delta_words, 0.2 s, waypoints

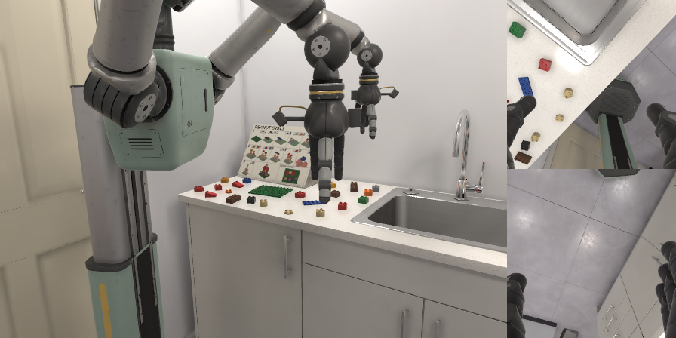R 126 175 660, 0 100 0, 21 0 98, 126, tips 0 -75 145, 23 74 147, 0 74 147, -23 74 147. L 364 155 1212, 0 100 0, -4 0 -100, 109, tips 0 65 145, 23 -102 129, 0 -62 147, -23 -102 129. Base. Camera 468, -1 22 98, 100 3 0

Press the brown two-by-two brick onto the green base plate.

R right 0 tipaway 0 L left 3 down 30 away 35 tipaway 1 ccw 6 close 15t500493500i500500500m500510500r500500500 B500500500
